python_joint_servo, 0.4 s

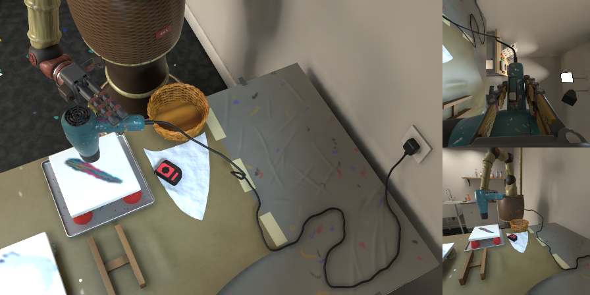R joints 63 9 72 80 -69 -82 108, 510 -375 332, 100 8 -2, 2 1 100, 39. Torso joints 316. Base. Camera 1131 -662 1370, -34 36 -87, 66 75 5
arm.servo_j([1.097, 0.159, 1.250, 1.389, -1.198, -1.427, 1.878])
arm.gripper.move(0.039)
torso.move(0.316)
base.move(0.000, 0.000, 0.000)

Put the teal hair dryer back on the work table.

arm.servo_j([1.070, 0.156, 1.249, 1.391, -1.172, -1.416, 1.870])
arm.gripper.move(0.030)
